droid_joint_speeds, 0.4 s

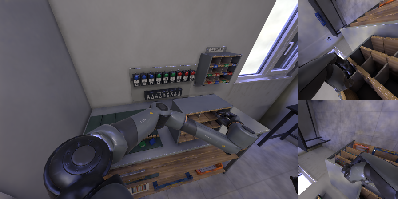R joints 28 71 -54 103 7 -20 -123, 687 -270 177, 90 41 13, 19 -12 -97, 0, tips 38 64 103, 25 42 65, 6 40 65, -13 37 59. L joints 75 26 -87 74 5 -79 10, 744 72 238, 55 83 -14, -79 56 25, 12, tips 17 -32 123, 25 -61 124, 6 -61 125, -13 -41 67. Torso joints 724. Base. Head 44 33. Camera 115 62 650, 61 58 -54, 69 -72 0

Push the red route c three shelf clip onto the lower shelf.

[0.28, -0.33, 0.07, -0.20, 0.62, -0.38, 0.49, 1.00, 0.000, 0.000, 0.000, 0.000, 0.000, 0.000, 0.000, 0.000, 0.000, 0.000, 0.000, 0.000, -0.09, 0.04, 0.06, 0.58, 0.03, -0.52, 0.11, 0.87, 0.000, 0.000, 0.000, 0.000, 0.000, 0.000, 0.000, 0.000, 0.000, 0.000, 0.000, 0.000, 0.000, 0.000, 0.000, -0.002, 0.00, 0.00]
